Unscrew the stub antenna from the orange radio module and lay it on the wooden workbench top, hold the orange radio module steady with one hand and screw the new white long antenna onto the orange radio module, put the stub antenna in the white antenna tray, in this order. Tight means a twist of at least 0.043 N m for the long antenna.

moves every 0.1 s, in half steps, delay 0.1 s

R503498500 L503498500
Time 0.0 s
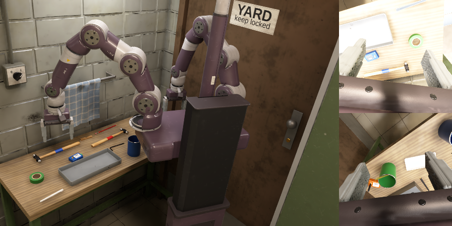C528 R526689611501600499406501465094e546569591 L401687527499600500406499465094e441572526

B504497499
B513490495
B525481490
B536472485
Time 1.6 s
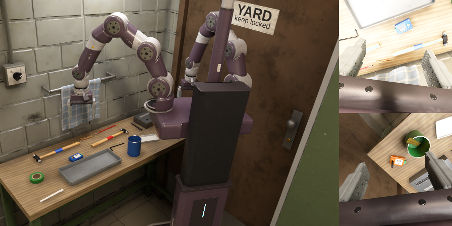C528 R546688649501600499404501473094e565569627 L414687576500600500404500473094e454572571

hold
R501498496 L501498496
hold
hold
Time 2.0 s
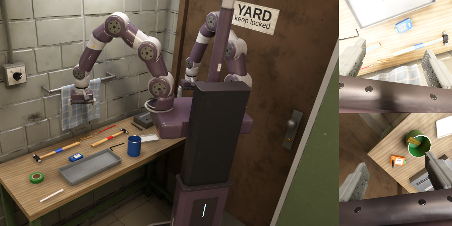C528 R546688649501600499404501473094e565569627 L414687576499600500404499474094e454572571

R505512510500524500460 L526506522501510496468
R504528523500548500460 L550514546503522491500
R504540531500568500460 L569520567502532489500
R504546537501582501467 L579524576504538487500
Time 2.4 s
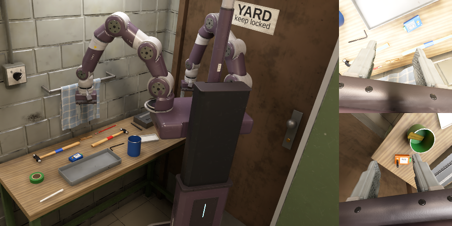C528 R546692652501600499400501496045e564571630 L421689582503600501401503484062e454572574

R504550539501588501500 L587528580506542484500
R503550538501590501500 L589528580506542484500
R504550537501590501500 L589528580508542483500
R504550537503590500500 L589528580511542483500
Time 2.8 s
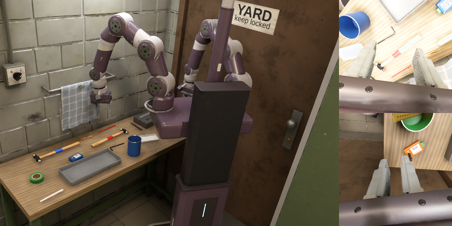C528 R546703661501600499418501557022e561580639 L438695599514599500402514513062e456575585

R504550539503590500500 L588528582512540484500
R503548538501588501500 L588526582512540484500
R504550539501588501500 L588526582513540483500
R503550538501590501500 L588526582515540484500
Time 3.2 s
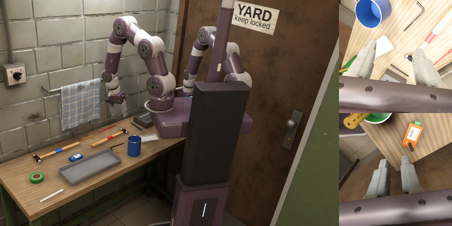C528 R547714669501600499469501595022e560591647 L456702617526597501413523543062e460580599

R503548538501590501500 L588526582516540482500
R504546537503586500500 L587526583518538484500
R504542531503574500500 L588526582519538482500
R502532524501560501500 L587526583521538484500
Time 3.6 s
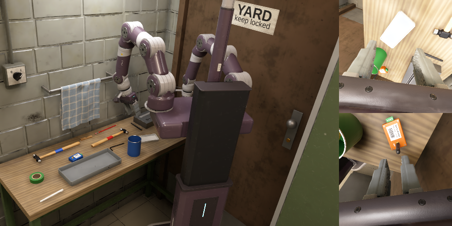C528 R547725677501600499532501595022e560602654 L474708634537593501432526568062e466588613

R502516513501534501500 L585526582522536482500
R502504504 L585526582522536482500
L588526582523536484500
R501498499500500500500 L585526582525534485500
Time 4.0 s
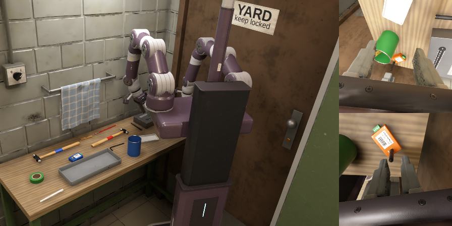C528 R547728680500600499552500586022e561607656 L492714652548588501456523587062e475598624

L585526582526534483500
L587526583526534483500
L585528579526532483500
L582530570525528485500
